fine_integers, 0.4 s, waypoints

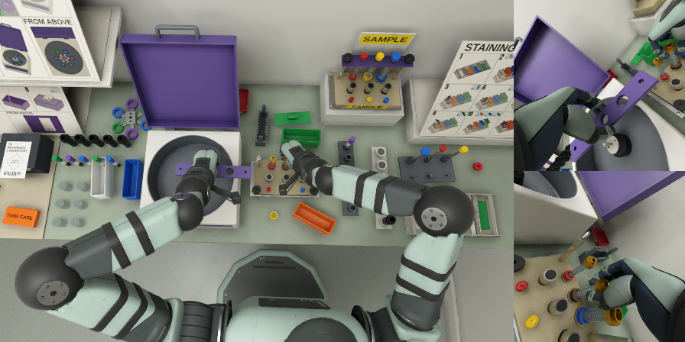R 502 3 98, -1 1 -100, 90 43 -1, 9, tips 13 28 104, 20 49 105, 5 49 105, -8 34 54. L 438 202 202, -1 -1 -100, -100 -2 1, 27, tips 11 -19 104, 19 -58 105, 5 -58 105, -8 -36 46. Base. Camera 228 81 1036, 25 1 -97, 4 -100 0
50156,263,9829,-16641,-26462,-56,884,1297,2787,10411,2019,4921,10536,495,4942,10515,-841,3401,5388,43773,20193,20222,22363,-21902,-22,2695,1102,-1856,10438,1944,-5789,10525,515,-5834,10525,-830,-3619,4645,0,0,0

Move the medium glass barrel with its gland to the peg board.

50145,192,12634,-16443,-26662,-111,0,1360,4030,10041,1907,4386,10353,495,4342,10315,-840,3402,5062,43753,20187,20273,22375,-21912,-36,1236,1226,-3577,10037,1873,-4993,10324,501,-4999,10235,-828,-3622,4638,2,0,0
